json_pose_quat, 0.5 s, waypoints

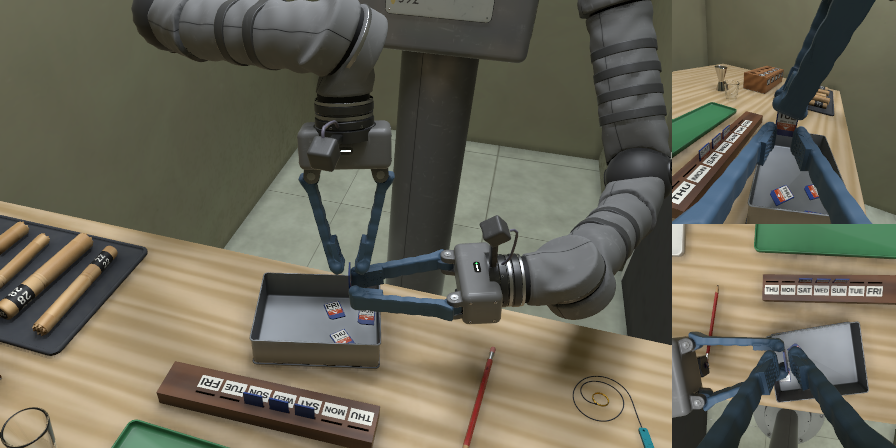R 598 -6 165, 24 12 -96, 25 -97 -6, 12. L 595 9 120, 25 -96 -12, -97 -25 0, 18. Camera 1090 134 613, -75 -24 -61, -30 95 0
{"right": {"position": [0.598, -0.006, 0.165], "rotation": [0.045, -0.984, -0.121, -0.125], "gripper": 0.012}, "left": {"position": [0.595, 0.009, 0.120], "rotation": [0.406, 0.593, -0.457, 0.524], "gripper": 0.018}}

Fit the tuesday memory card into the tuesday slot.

{"right": {"position": [0.598, -0.006, 0.150], "rotation": [0.040, -0.984, -0.122, -0.126]}, "left": {"gripper": 0.015}}
